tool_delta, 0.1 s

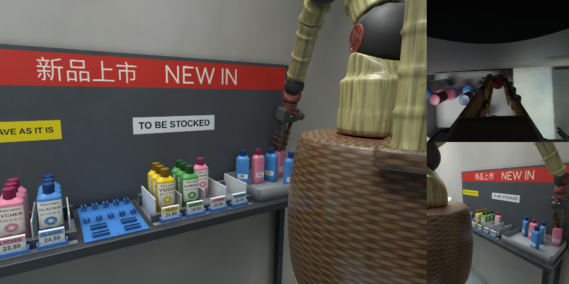R 310 222 1286, -12 97 21, 88 0 48, 26. Base. Camera 368, 0 16 99, 100 0 0

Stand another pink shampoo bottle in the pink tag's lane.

R507500476500500500493 B500500500
